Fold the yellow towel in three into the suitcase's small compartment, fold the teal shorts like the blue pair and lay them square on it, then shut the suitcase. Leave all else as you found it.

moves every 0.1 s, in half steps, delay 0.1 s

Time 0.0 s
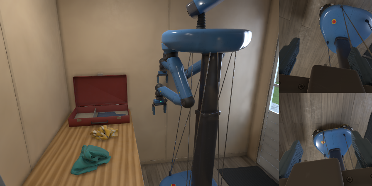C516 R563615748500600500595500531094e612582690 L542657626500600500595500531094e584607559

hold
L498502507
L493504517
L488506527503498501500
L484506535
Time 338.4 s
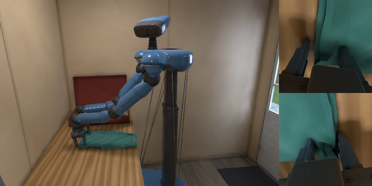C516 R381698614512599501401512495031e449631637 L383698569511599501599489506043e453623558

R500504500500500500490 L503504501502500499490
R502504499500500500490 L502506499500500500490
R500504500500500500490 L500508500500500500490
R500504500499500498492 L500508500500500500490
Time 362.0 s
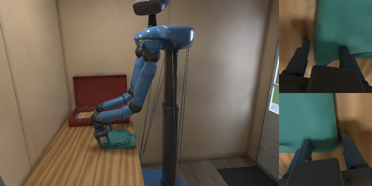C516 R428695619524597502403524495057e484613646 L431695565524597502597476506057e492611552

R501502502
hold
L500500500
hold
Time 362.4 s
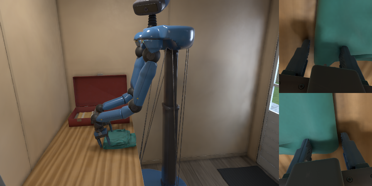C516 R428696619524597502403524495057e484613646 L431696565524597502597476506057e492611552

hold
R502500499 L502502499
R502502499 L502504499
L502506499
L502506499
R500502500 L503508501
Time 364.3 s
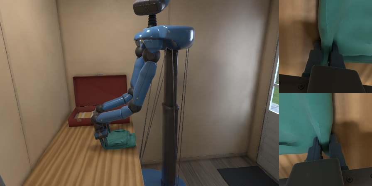C516 R429697619523597502403524495018e484613646 L432697565523597502597476506020e491611552

R500504500500500500491 L502506499500500500490
R500504500500500500490 L500506500500500500491
R500502500500500500490 L502506499500498500493
R502502499502500499494 L502506499499498503493
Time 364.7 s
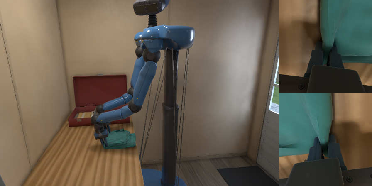C516 R429697619523597502403523495012e484612646 L432698566524597503597476507017e491611552

R502502499502500499494 L502506499498500501491
R500502500500500500495 L504506499500502500493
R501504502500500500495 L504508499500500500494
R501504502500500500495 L504508499500500500494
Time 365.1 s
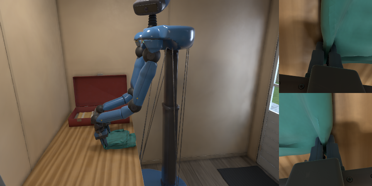C516 R429697619523597503403524495010e484612646 L432698566524597503597476507012e491611552

R500502500 L503506497500500500494
L503508497500500500495
L504508499500500500495
L504506499498500501495
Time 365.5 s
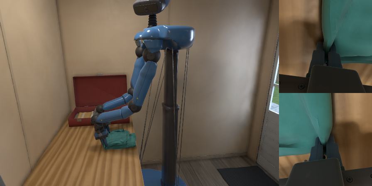C516 R429697619523597502403524494010e484612646 L432698566524597503597476507010e491611552

R500504500
L504508499500500500500
hold
hold
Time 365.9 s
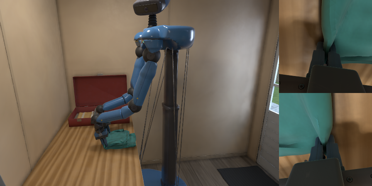C516 R429698619524597502403524494010e484612646 L432698566523597503597477507010e491611552

hold
R503496501501500502500 L506500498499500503500
R504488501499500504500 L508492499499500504500
R507482502500500506500 L510484499498502507500
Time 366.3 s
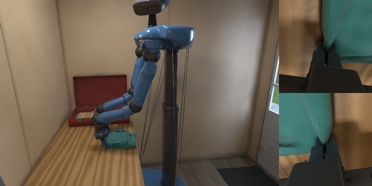C516 R429696619522598502403522494010e486613647 L432697566522598503597478507009e494612552

R509474501499500509500 L511476501499502509500
R509466501499500511500 L509466501499500511500
R509460501500500513500 L509458501498500513500
R508456499499500515500 L509452501499502515500
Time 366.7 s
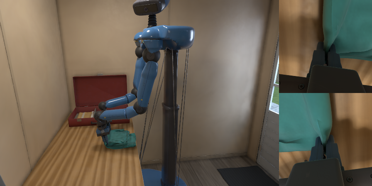C516 R431689619514599502401514494009e495615650 L434689566513599501599487507009e503614551

R506450500497502518500 L507448502499502517500
R504444499497502518500 L502442499497502518500
R501440497500500519500 L499438498498502520500
R497438497500502519500 L495436497501504521500
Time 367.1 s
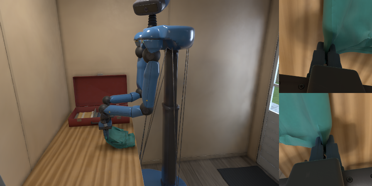C516 R432677619499600500400499495009e504615654 L435676566499600500600501505009e514615549

R494436496500504519500 L491434497500504519500
R492434494500504519500 L485432494498504520500
R489434493500504519500 L484432495498504520500
R490434495500504519500 L482432495500504519500
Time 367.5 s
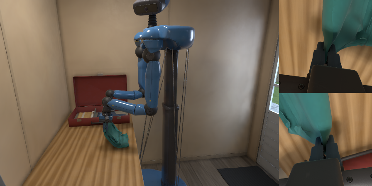C516 R430662618485599500401485498009e508615656 L432661565484599499599516502009e519615548

R489434493500504519500 L480432492500504519500
R489434493500502519500 L478432490501504521500
R487436492500502519500 L479434492501504521500
R487440492500504519500 L478438490500504519500
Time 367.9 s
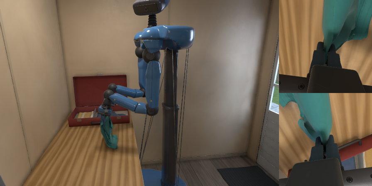C516 R428647616470595501405470500009e509615657 L427646563469595501595531499009e520615548

R486442490500504519500 L475442489500504519500
R486444490499504517500 L475446489500504519500
R487446487501506516500 L477448487501506516500
R486448483501508515500 L475450483502506514500
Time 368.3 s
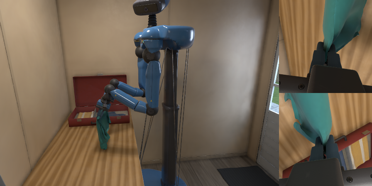C516 R425635614457590502410457503009e508615656 L422634560457590502590544496008e519615548

R484450478502508512500 L474452477500506513500
R483452474502506512500 L470452474500508513500
R482452470502506514500 L467452471502508512500
R478454465502508514500 L468454466502508512500
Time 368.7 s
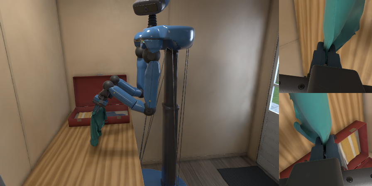C516 R421624608449586506415448508009e501615651 L416623555449586506585552491008e514615548

R479456461502508512500 L467454464502506514500
R477456457502508512500 L466456461502506514500
R477456455502506512500 L463458457500508513500
R474458452500506513500 L460460454500508513500
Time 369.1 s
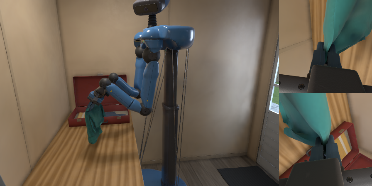C516 R416614599441580511420441512009e493614641 L408614546441580510579560487008e506614546

R473460450500506513500 L460462454502506512500
R473464450502506512500 L462464454502506512500
R476466451502506512500 L464468455502506512500
R479470456501506510500 L467472458501506510500
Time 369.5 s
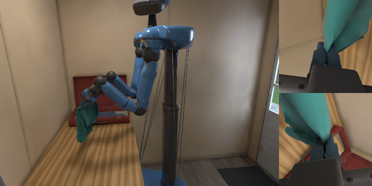C516 R409606588435575515427433515009e487610630 L399606535435575514573567485008e497612542

R481476460501506508500 L471478463501504508500
R483480468501504508500 L475482470501504508500
R487484473500502506500 L479484475501504508500
R491488478499502504500 L485486480
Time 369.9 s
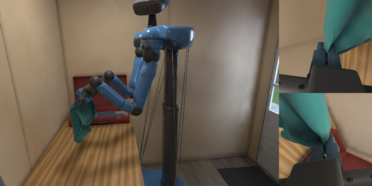C516 R406602580432571517431429517009e483607623 L393602528431571517569571483008e492611538

R492490484499502504500 L489490487499500504500
L494494494
L499498498
hold
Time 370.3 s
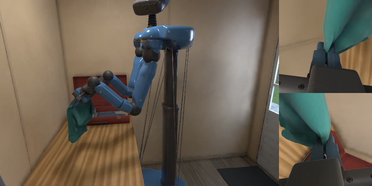C516 R404600577430570518433428517009e482606621 L391601526430570517567572483008e491610537

hold
hold
L500498500500502500500
hold
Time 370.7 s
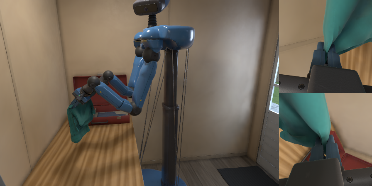C516 R404600578430570518433428517009e482606621 L391601526431570518567572482008e491610537

hold
hold
L503498501
hold
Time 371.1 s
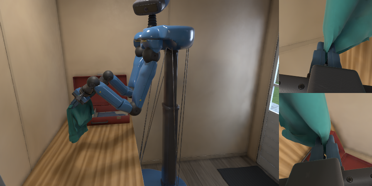C516 R404601578430570518433428517009e482606621 L391601526431570518567572482008e490610537

hold
hold
hold
hold
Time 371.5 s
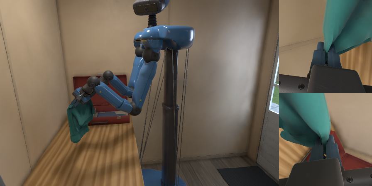C516 R404601578430570518433428517009e482606621 L391601526431570518567572482008e491610537

hold
hold
hold
hold
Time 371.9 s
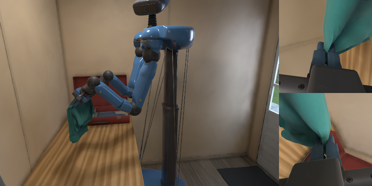C516 R404601578430570518433428517009e482606621 L391601526431570518567572482008e491610537

hold
hold
hold
hold
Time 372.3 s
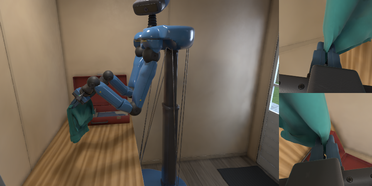C516 R404601578430570518433428517009e482606621 L391601526431570518567572482008e491610537

hold
hold
hold
hold
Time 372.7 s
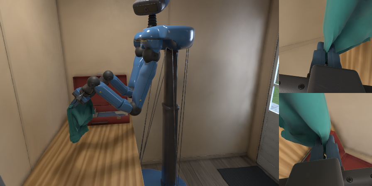C516 R404601578430570518433428517009e482606621 L391601526431570518567572482008e491610537

hold
hold
hold
hold
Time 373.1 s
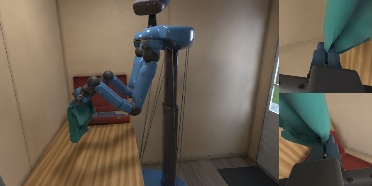C516 R404601578430570518433428517009e482606621 L391601526431570518567572482008e491610537

hold
hold
B500499499
B500498493
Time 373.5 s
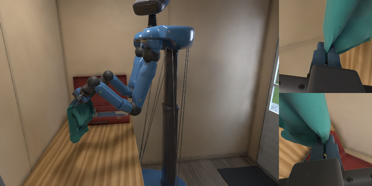C516 R404601578430570518433428517009e482606621 L391601526431570518567572482008e490610537

R500498500 B500497483
B500495472
B500493463
B500491455
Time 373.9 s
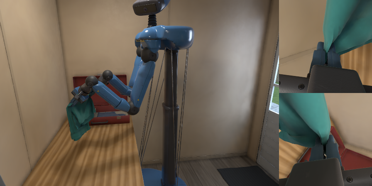C516 R402600590432570524434428523009e484606627 L385601539432570524566572477008e485610543

B500489448
B500488441
B500487434
B500486429
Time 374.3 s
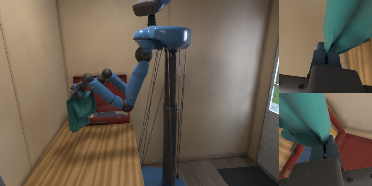C516 R401601619438570535439428534009e488606641 L375601573438570535561572465008e474610558

B500486426
B500486423
B500485422
B500484423
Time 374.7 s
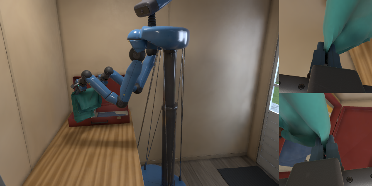C516 R408601656448570549449428548009e498606657 L372601618448570549551572452008e464610579

B500485425
B500486427
B500487431
B500488436
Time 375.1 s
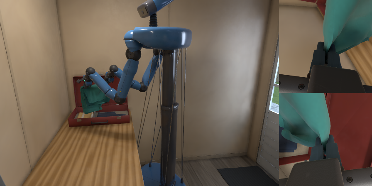C516 R423601690460570559461428558009e510606670 L379601660460570559538572442008e460610602

B500489443
B500490450
B500492458
R501498497 B500494467
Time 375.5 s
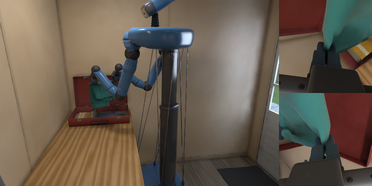C516 R438600711470570565471428563009e520606677 L389601688470570565529572436008e460610618

B501495476
B501497486
hold
hold
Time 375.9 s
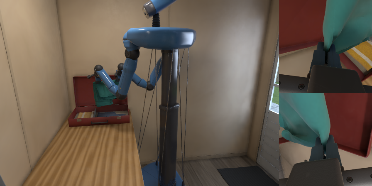C516 R443600717473570567474428565009e524606679 L393601697473570566525572435008e461610623

hold
hold
hold
hold
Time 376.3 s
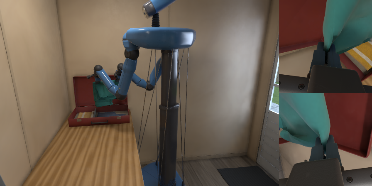C516 R442600716473570567474428565009e523606679 L393601696473570567526572435008e461610623

hold
hold
hold
hold
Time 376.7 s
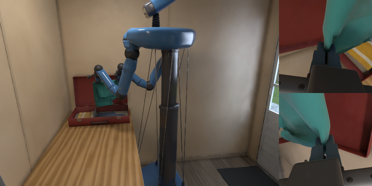C516 R442600716473570567474428565009e523606679 L393601696473570567525572435008e461610623

hold
hold
hold
hold
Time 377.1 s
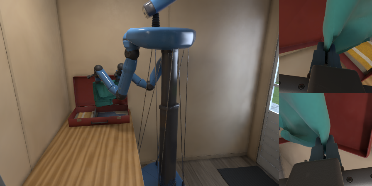C516 R442600716473570567474428565009e523606679 L393601696473570567525572435008e461610623

hold
hold
R501500504500502500500 L501498504
R502500508 L501498510500502500500
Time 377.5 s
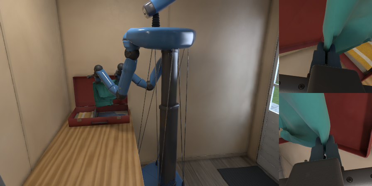C516 R442601716474570567474428565009e523606679 L393601697473570567525572435008e461610623

R504502511500504500500 L501500515500504500500
R503504516500506500500 L499500517500504500500
R502504518500506500500 L499500521500504500500
R502504520500506500500 L500500525501506502500
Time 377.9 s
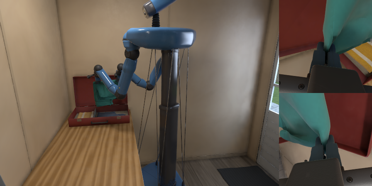C516 R443601720476570568477428566009e523605680 L393601701476570567524571434008e459609625

R505508522500508500500 L499502530501506502500
R506510525500510500500 L498504532500508500500
R505510528500512500500 L499504534500508500500
R503512528500512500500 L499506536500508500500
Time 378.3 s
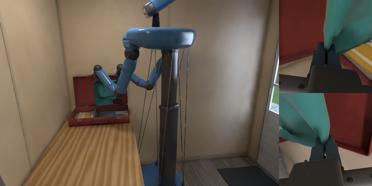C516 R443604725481570569482429567009e522605682 L392602708479570568520571433008e457607628

R506516530500512500500 L500508538501508502500
R506518530500512500500 L498510539503510501500
R505518528500510500500 L500512538502510499500
R502518527500510500500 L499512536500510500500
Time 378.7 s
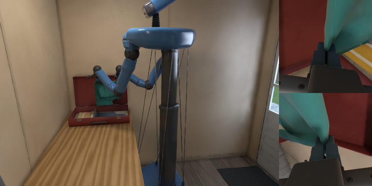C516 R444608732487570570488429569008e522605684 L392605717484570570515572432008e454605632

R502522525 L499512534500510500500
R502526527498504501500 L499512534500508500500
R502528527498504501500 L499514534500506500500
R502530525497504499500 L499518534498506501500
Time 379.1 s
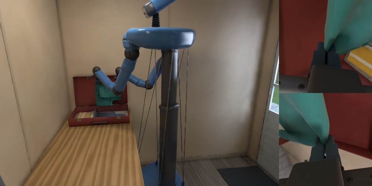C516 R444614738490571570491429570008e522605686 L392609725489570570511571431008e452603636

R502532525497504499500 L499522534
R501532521497504499500 L499526534498502501500
R501534516 L498530532498504501500
R502532514498502501500 L499530530498504501500
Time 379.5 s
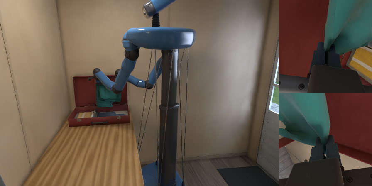C516 R444621743492572569492431572008e523605688 L391615733491571569509570429008e451601640

R502532508496504501500 L501532527498504501500
R503532501496504499500 L500534525498504501500
R501530496495502497500 L500534519497504499500
R501530489493500498500 L501534510
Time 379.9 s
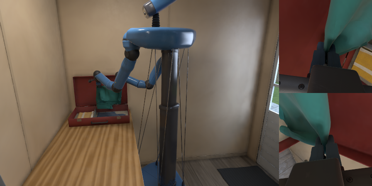C516 R444629744495574567493433574008e523605689 L391623739493573568507568427008e450599643

R502528480492498501500 L502534499496502499500
R505530475492500501500 L503534491492502501500
R503528472491500499500 L503532482492500501500
R503528470491500499500 L505532475491500499500
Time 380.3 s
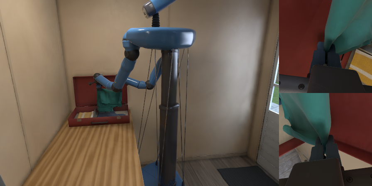C516 R445635739495579562493438578008e525606688 L391631737494576565507565424008e450599643

R505528469491500499500 L505534469491500499500
R505530469491500499500 L503536465489500499500
R503528472492500501500 L503534465489500499500
R502528474492500501500 L503534465491500499500
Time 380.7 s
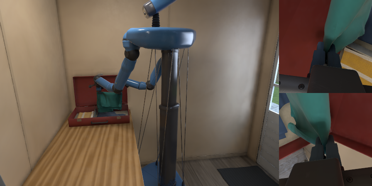C516 R445642732495582557493443582008e526607686 L392639730495581559508559419008e452601640

R502528474491500499500 L502534468491500499500
R504526473494500500500 L503532470491500499500
R504526473494500500500 L505532469491502499500
R504526473494500500500 L505530469492502501500
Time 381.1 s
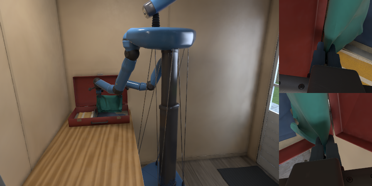C516 R446649727495585552493448585008e527607685 L393647723496585553508553416008e453603637

R502524474494500500500 L503528472492500501500
R502522474493500498500 L503526472492500501500
R503520476493500498500 L503524472491500499500
R503518478494500500500 L503522476493500498500
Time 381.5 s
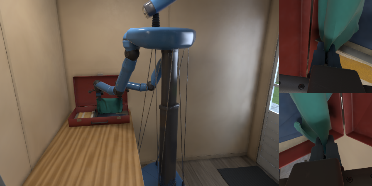C516 R446654721496588548492452588008e528608684 L393653717496588548508548413008e455605635

R503516482494500502500 L501518479494500500500
R503514484496498501500 L502516480
R501512485496498499500 L503512484496500501500
R502510487 L502510487496500499500
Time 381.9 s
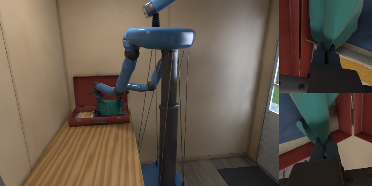C516 R447658717496590544492456589008e529608684 L394657713496589545508545411008e456606633

R501506491 L501508489
R502504493498500501500 L501506491
R501502496 L501502496498500501500
L499500498
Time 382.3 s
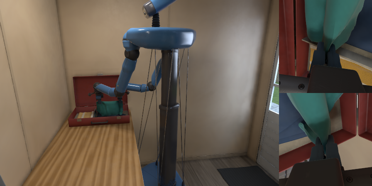C516 R447659716496590543492456590008e529608683 L394659711496590543508544410008e456606632

hold
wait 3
R500498500
R498498501
hold
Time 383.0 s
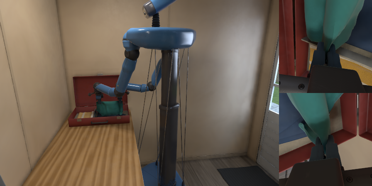C516 R447659716496590543492457590008e529608683 L394659711496590543508543410008e456606633

hold
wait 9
R502502493 L503502495
R503508489497500499500 L503508489497500499500
R505514484493500498500 L503514482494500500500
